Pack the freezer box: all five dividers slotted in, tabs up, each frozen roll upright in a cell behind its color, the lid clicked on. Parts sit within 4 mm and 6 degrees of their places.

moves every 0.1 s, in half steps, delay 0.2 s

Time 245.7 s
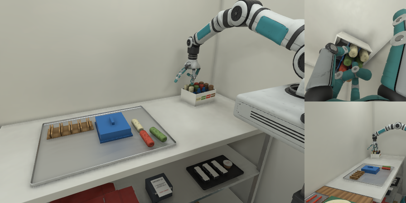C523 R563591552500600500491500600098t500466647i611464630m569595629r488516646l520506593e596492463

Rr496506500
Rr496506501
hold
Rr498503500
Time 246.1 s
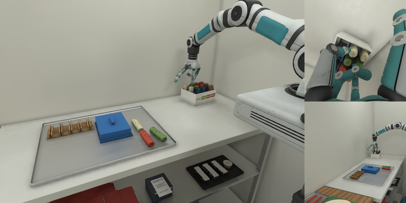C523 R563591552500600500491500600102t500467647i611464630m569595629r484521646l520506593e596492463

hold
hold
R501504498
R501512498
R503522499
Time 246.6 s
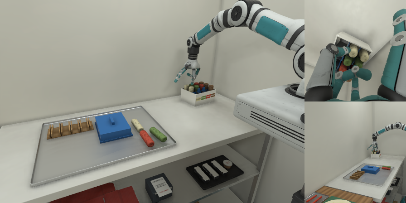C523 R563591552500600500491500600106t500467647i611464630m569595629r481526647l520506593e596492463

R503528499
R503532497
R501530496
R501520498
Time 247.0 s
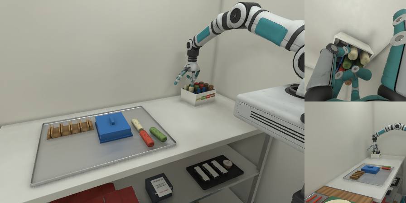C523 R563596552500600500491500600106t500467647i611464630m569595629r481527646l520506593e596494464

R503510499
R503504499
hold
hold
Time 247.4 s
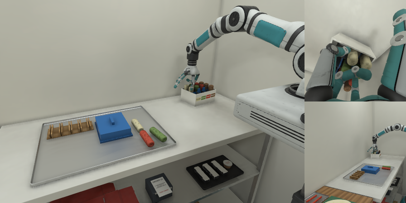C523 R562601552500600500491500600106t500467647i611464630m569595629r481527646l520506593e595497465

hold
Rt500511500r504495501
hold
Rr504494501
Rr504494499
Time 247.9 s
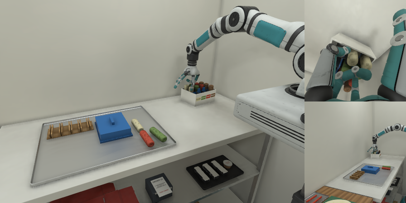C523 R562602552500600500491500600104t500470647i611464630m569595629r481526647l520506593e595497465

Rt500502499r506492498
Rt500504498r506491497
Rt500505497r507490496
Rt500507496r507488494
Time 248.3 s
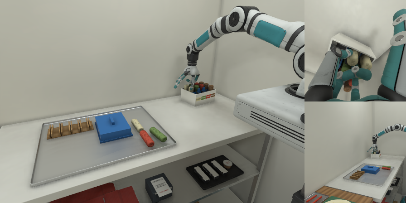C523 R562602552500600500491500600096t500476648i611464630m569595629r485522648l520506593e595497465

Rt500509495r505487494
Rt500511495r504487494
hold
hold
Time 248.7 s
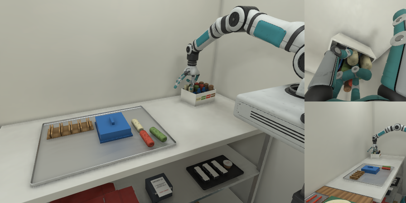C523 R562602552500600500491500600094t500476647i611464630m569595629r487521648l520506593e595497465

R503490499
R503482497
R503466497
R501452496
